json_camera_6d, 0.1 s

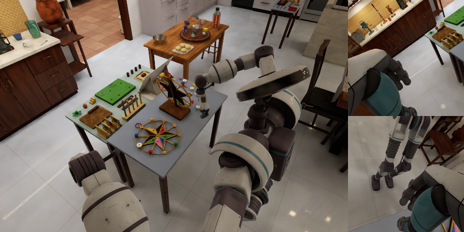R 215 -22 1563, -3 56 82, 16 82 -55, 25, tips 21 35 153, 34 80 155, 9 80 155. L -332 238 826, -1 68 73, 79 46 -42, 50, tips 21 -23 153, 34 -93 155, 9 -93 155. Base. Camera 2085, -2 -70 -71
{"right": {"position": [0.215, -0.022, 1.563], "rotation": [0.986, -0.115, 0.117, 0.161, 0.817, -0.554], "gripper": 0.025, "thumb": [0.021, 0.035, 0.153], "index": [0.034, 0.080, 0.155], "middle": [0.009, 0.080, 0.155]}, "left": {"position": [-0.332, 0.238, 0.826], "rotation": [0.618, -0.567, 0.545, 0.786, 0.457, -0.415], "gripper": 0.050, "thumb": [0.021, -0.023, 0.153], "index": [0.034, -0.093, 0.155], "middle": [0.009, -0.093, 0.155]}, "base": [0.000, 0.000, 0.000]}

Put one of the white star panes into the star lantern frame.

{"right": {"position": [0.237, -0.053, 1.600], "rotation": [1.000, 0.016, -0.010, -0.018, 0.841, -0.541], "gripper": 0.024, "thumb": [0.021, 0.035, 0.153], "index": [0.034, 0.080, 0.155], "middle": [0.009, 0.080, 0.155]}, "left": {"position": [-0.332, 0.238, 0.826], "rotation": [0.618, -0.566, 0.546, 0.786, 0.456, -0.417], "gripper": 0.051, "thumb": [0.021, -0.022, 0.153], "index": [0.034, -0.093, 0.155], "middle": [0.009, -0.093, 0.155]}, "base": [0.000, 0.000, 0.000]}
